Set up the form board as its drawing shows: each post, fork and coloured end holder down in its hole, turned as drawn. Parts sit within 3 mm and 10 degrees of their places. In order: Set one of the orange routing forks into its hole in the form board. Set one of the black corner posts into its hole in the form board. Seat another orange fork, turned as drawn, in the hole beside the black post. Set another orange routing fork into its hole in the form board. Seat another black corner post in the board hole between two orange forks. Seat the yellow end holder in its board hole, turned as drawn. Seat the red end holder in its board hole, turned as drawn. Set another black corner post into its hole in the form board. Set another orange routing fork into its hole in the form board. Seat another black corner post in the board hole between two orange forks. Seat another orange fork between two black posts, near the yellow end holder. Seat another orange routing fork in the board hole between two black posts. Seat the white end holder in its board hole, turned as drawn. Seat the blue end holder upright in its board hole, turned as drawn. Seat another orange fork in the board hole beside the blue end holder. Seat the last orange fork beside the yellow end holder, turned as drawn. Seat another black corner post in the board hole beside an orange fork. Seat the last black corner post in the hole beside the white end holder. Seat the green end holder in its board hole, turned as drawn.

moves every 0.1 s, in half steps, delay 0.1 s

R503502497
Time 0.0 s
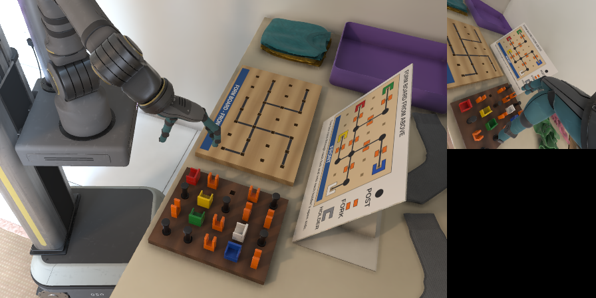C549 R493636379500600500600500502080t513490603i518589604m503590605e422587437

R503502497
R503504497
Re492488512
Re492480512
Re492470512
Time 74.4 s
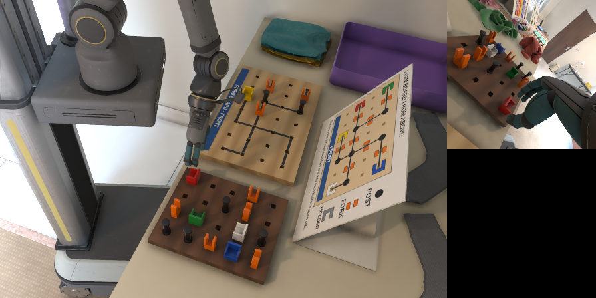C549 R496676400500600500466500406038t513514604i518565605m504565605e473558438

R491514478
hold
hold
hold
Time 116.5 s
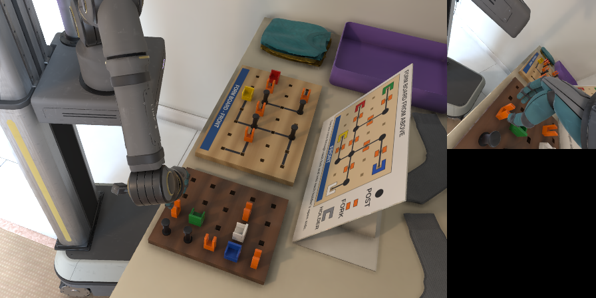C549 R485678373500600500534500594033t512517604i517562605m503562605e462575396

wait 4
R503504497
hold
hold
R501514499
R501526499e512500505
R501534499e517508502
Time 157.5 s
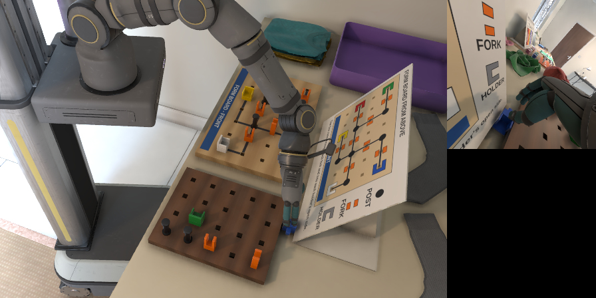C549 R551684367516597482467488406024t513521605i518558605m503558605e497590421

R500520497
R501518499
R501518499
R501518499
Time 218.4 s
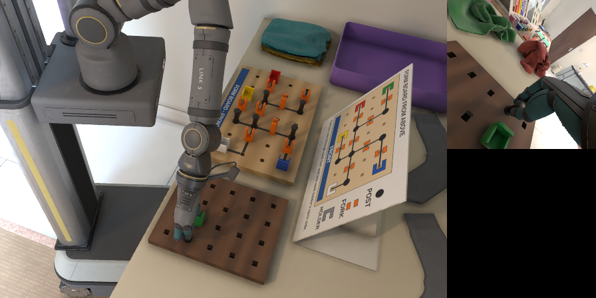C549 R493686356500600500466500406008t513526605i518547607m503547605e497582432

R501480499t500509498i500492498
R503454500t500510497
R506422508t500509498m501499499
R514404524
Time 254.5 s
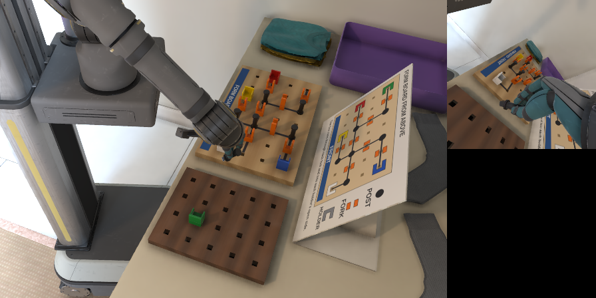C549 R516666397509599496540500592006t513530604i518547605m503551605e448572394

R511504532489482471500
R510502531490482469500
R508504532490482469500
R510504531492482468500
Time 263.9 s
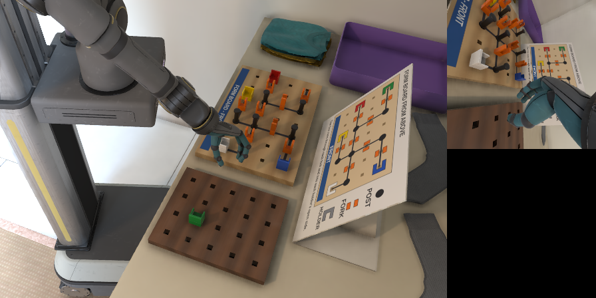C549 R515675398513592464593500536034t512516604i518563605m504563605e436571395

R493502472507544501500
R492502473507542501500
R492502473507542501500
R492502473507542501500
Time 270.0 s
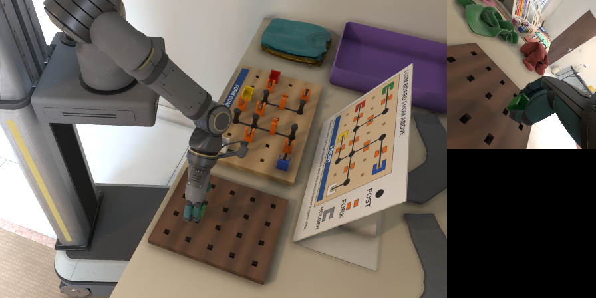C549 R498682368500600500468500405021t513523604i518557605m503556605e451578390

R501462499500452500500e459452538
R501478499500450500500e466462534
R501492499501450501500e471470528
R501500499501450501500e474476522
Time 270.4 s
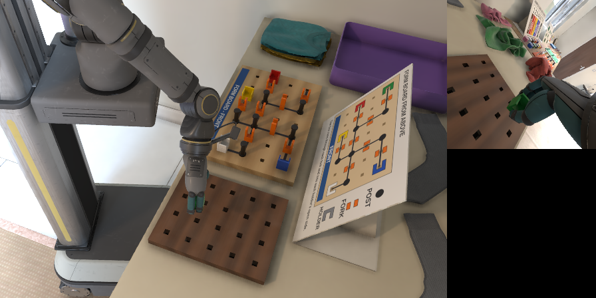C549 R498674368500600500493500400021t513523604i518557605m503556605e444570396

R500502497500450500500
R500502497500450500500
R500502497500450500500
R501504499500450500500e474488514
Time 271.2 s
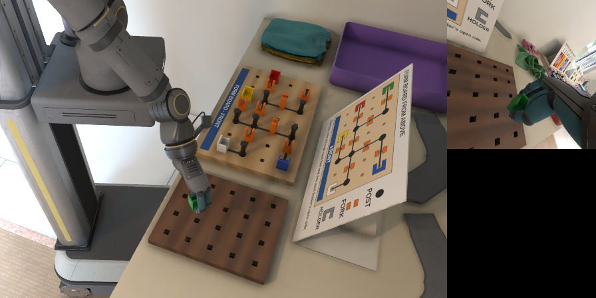C549 R498673368500600499548500412021t513523604i518557605m503556605e436566400

R540502554500452500500e497498503
R546502565501450499500
R552504573501450499500
R557504580501450499500
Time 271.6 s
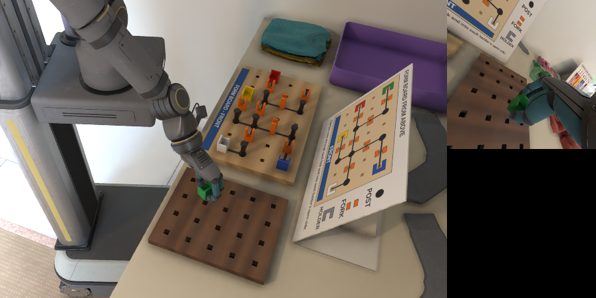C549 R504673377499600499571500429021t512523604i518557605m503557605e436566400

R561504587500450500500
R567504592500450500500e538502497
R569502596501450501500e547504497
R572502602503450500500e554506498
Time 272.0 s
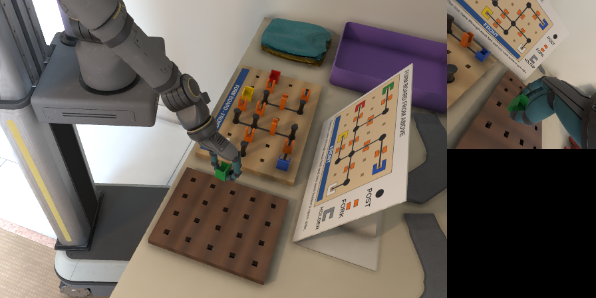C549 R513673391500600499588500452021t512523604i518556605m503557605e440566399

R575502605501450501500e564504502
R576504609501450499500e572506507
R579504612500450500500e580506514
R579502614501450499500
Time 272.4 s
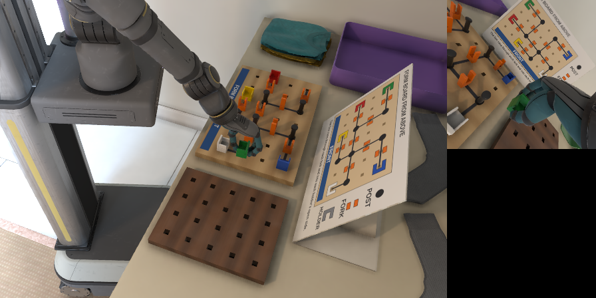C549 R525673408499600500598501479021t512523604i518556605m503557605e449567399

R581502616500450500500
R580502617501450499500
R580502617500450500500
R579502614501450499500
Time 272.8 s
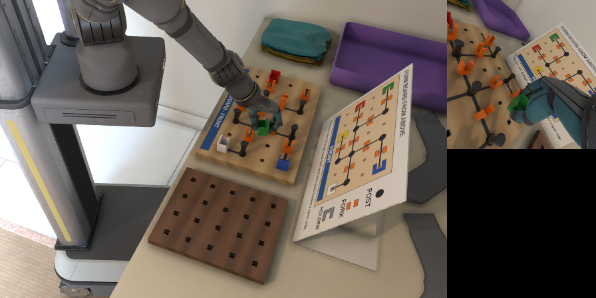C549 R538674427500600499600500507021t512523604i518556605m503557605e464569403

R579502614500450500500
R578502613500450500500
R576500612500450500500
R574500609501450499500
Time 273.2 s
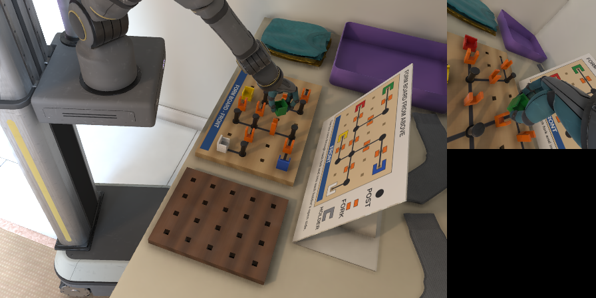C549 R551674446499600499594501535021t512523604i518556605m503557605e478569416

R571500606501450499500t502513497i500492498
R568502601501450499500
R565502595500450500500
R560502588500450500500e550552576
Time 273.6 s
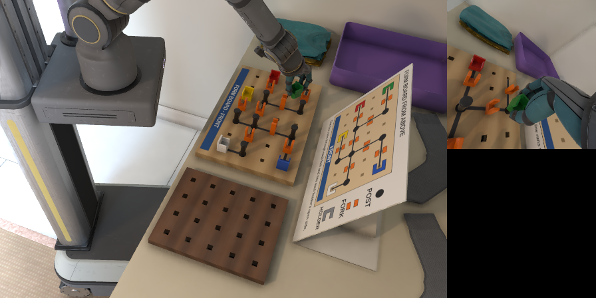C549 R563674464500600500580500560021t512523604i518556605m503556605e489573432

R556502581500450500500
R548502575500450500500
R544504568501450499500
R539508558501450499500
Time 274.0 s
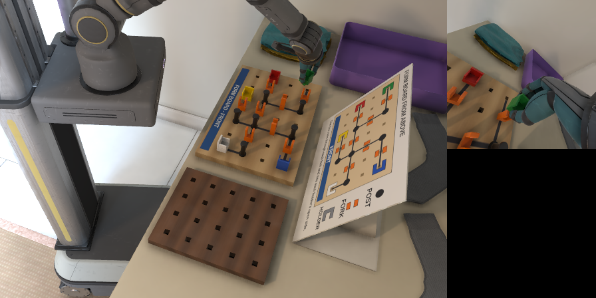C549 R573674478499600500560501580021t512522604i518556605m503556605e497582442

R534514548501454499500
R522532532500468500500
R512550514
R503560503500494500500
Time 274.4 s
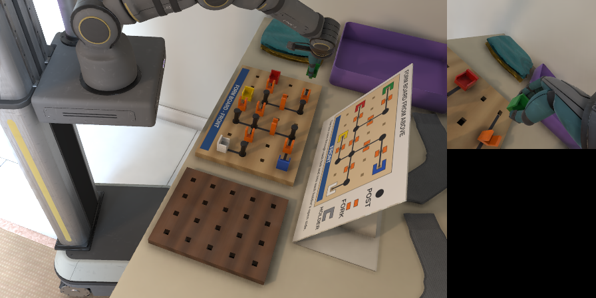C549 R579676487499600500537500593021t512522604i518556605m503556605e503595446

R500556497
R500544497501500499500
R500530497
hold
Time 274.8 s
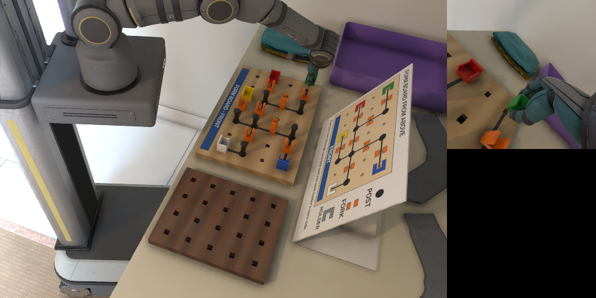C549 R580685488499600500534501594021t512522604i518556605m503556605e505602447

hold
R499504499
hold
hold
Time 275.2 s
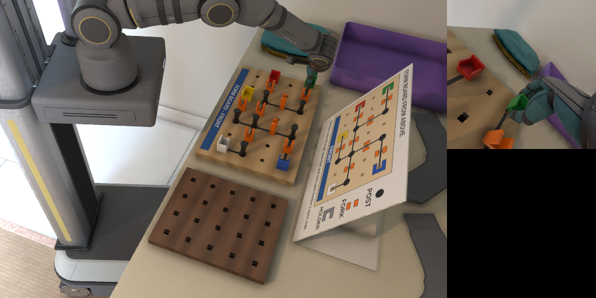C549 R580686487500600500534500594021t512522604i518556605m503556605e505604447

hold
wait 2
R497498497
hold
hold
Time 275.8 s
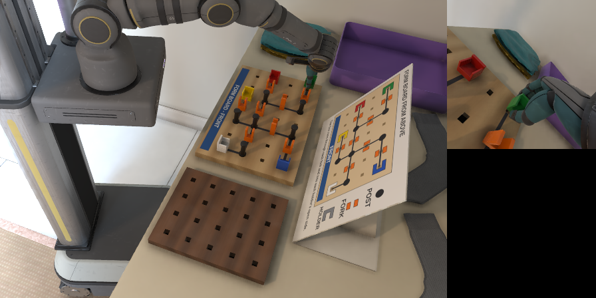C549 R579686488500600500534500594021t512522604i518556605m503556605e505604447

hold
Rt500513497
hold
hold
R499504499500498500500
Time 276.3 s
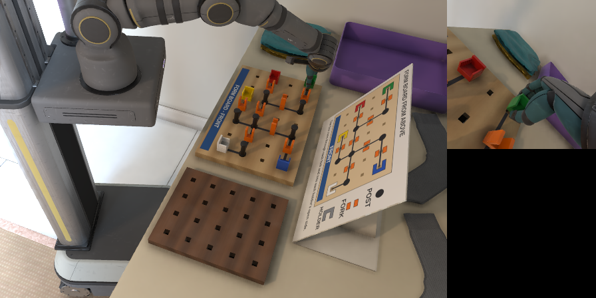C549 R579686487500600500534500594021t512522605i518556605m503556605e505603447

R499508499500496500500
R497512497500494500500
R497514497
R499514499
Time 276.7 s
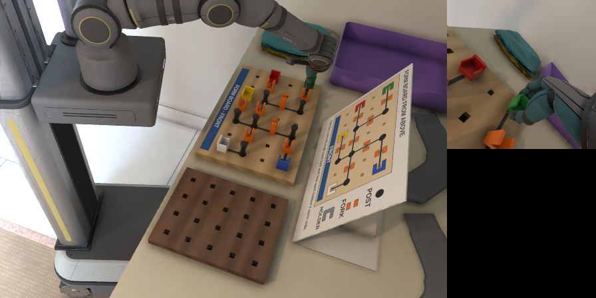C549 R579687488500600500533500595021t512522605i518556605m503556605e505604447

R499514499
R499514499
R500514497
R500516497
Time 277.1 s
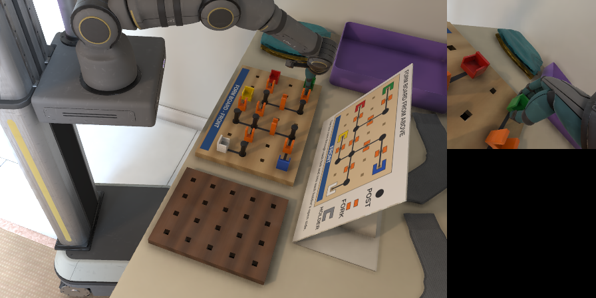C549 R579689488500600500532500595021t512522605i518556605m503556605e506606447

R500516497
R499514499
hold
Rt501507498i500496499m500497499
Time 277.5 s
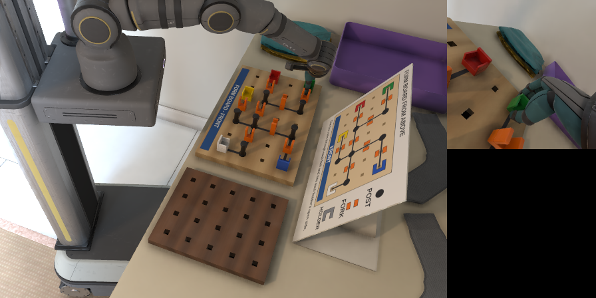C549 R579691488500600500532500595021t512522605i518556605m503556605e506608447

Rt500501500i500501500m500500501
Rt500499500m500501500
Rt500499500i500502500m500502500
Rt500498500i500502500m500503499
Rt500497500i500503500m500503500
R500500497t501494500i500505500m500505500
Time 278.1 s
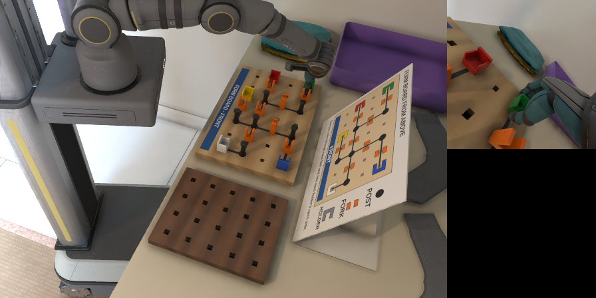C549 R579692488500600500532500595025t512520605i518558605m503558605e506608447

Rt501496500i500504500
hold
hold
hold
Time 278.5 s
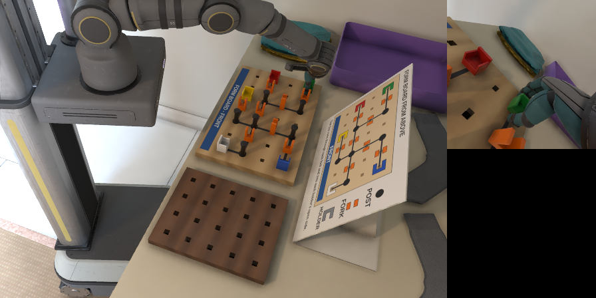C549 R579692488500600500532500595035t512516605i518563605m503563605e506608447

hold
R499484499
R499464499
R499432499
R496410499t500498500i500502500m500502500
R487394502t500493500i500508500m500507500
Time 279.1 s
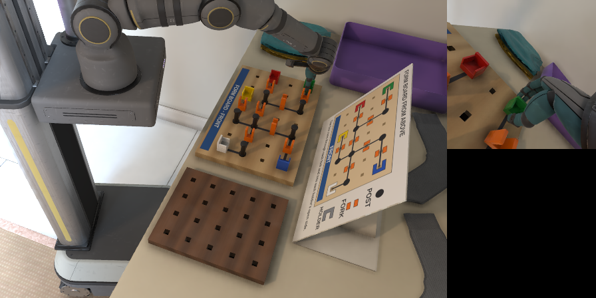C549 R579687488500600500532500595035t512516605i518563605m503563605e505604447

R475388507t500487500i500513500m500513500
R465388508t500483500i500517500m500516500
R461388510t500481499i500518500m500518500
R461388510t501485498i500514499m500515500
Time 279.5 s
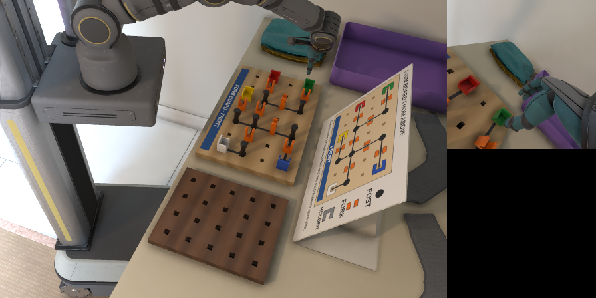C549 R576669489500600500532500595057t512505605i518575605m503574606e501590446

R462390511
R473414508e463448520
R485442502
R496472499t500499500
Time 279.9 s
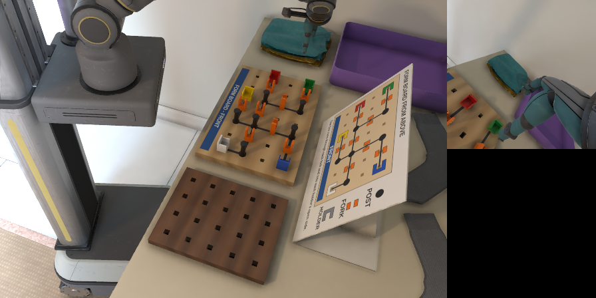C549 R570651491500600500532500595080t513490603i518589604m503589606e494576446

hold
hold
hold
hold
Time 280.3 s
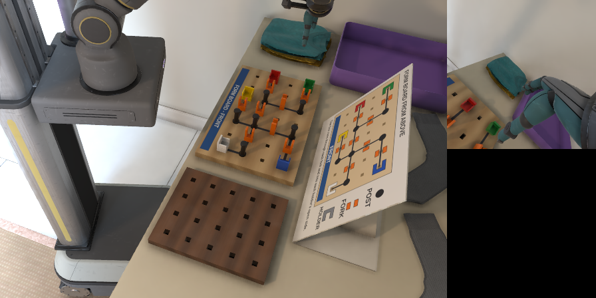C549 R570647491500600500532500595080t513489603i518589604m503589606e492575447

hold
hold
hold
hold
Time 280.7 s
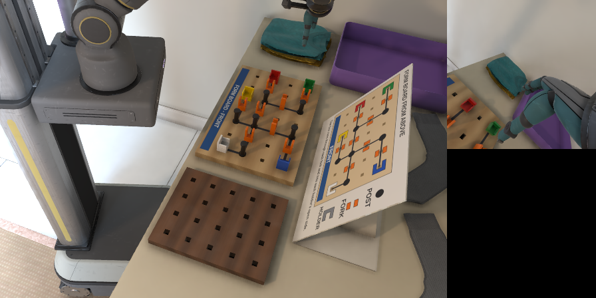C549 R570647491500600500532500595080t513489603i518589604m503589606e492575447

hold
hold
hold
hold
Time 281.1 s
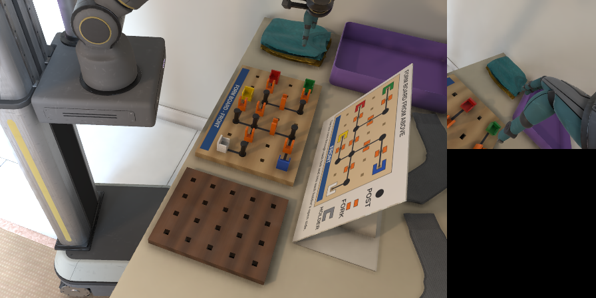C549 R570647491500600500532500595080t513489603i518589604m503589606e492575447

done
